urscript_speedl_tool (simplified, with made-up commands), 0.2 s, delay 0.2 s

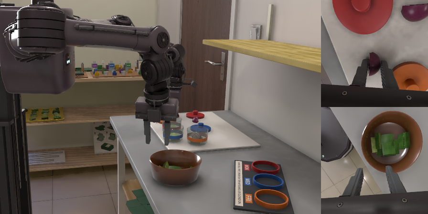R -1 354 993, 3 98 18, 98 0 -18, 42. L 73 466 1652, 0 100 0, -5 0 -100, 23. Base. Camera 490, 1 25 97, 100 -2 0

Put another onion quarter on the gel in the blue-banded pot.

right: speedl(in_tool([0.002, 0.000, 0.000, 0.00, 0.00, 0.00]), a=5)
right: rq_move(157)
left: speedl(in_tool([-0.002, 0.157, -0.137, -0.06, 0.02, 0.38]), a=5)
left: rq_move(205)
set_base([0.000, 0.000, 0.00])
